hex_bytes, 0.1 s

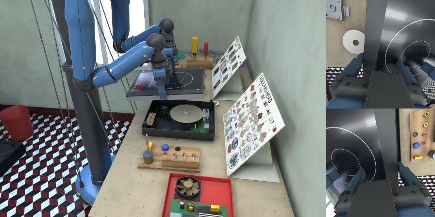R -7 518 992, 13 98 13, -15 15 -98, 94. L 26 519 1189, 8 98 -17, -18 -16 -97, 94. Base. Camera 742, -1 53 85, 100 3 0

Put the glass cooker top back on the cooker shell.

800800800800800800000800800800800800800000800800800
